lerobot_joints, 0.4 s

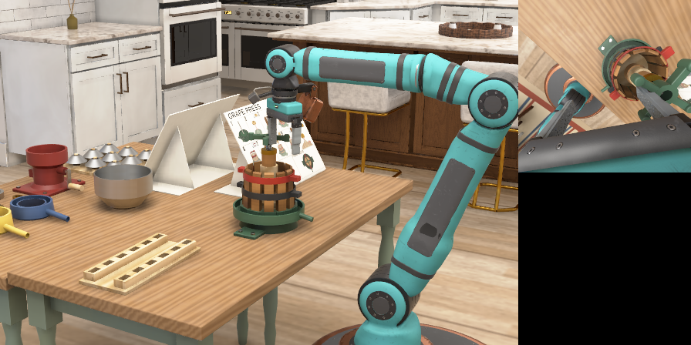R joints 4 -28 117 -1 91 125, 369 -25 255, 0 -1 -100, 78 -63 1, 110. Camera -358 1987 798, 35 -89 -28, -93 -37 0
{"j1.pos": 4.2, "j2.pos": -28.0, "j3.pos": 117.2, "j4.pos": -0.5, "j5.pos": 90.7, "j6.pos": 124.9, "grip.pos": 100}

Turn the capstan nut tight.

{"j1.pos": 7.9, "j2.pos": -22.4, "j3.pos": 113.9, "j4.pos": -0.1, "j5.pos": 88.4, "j6.pos": 121.1, "grip.pos": 100}
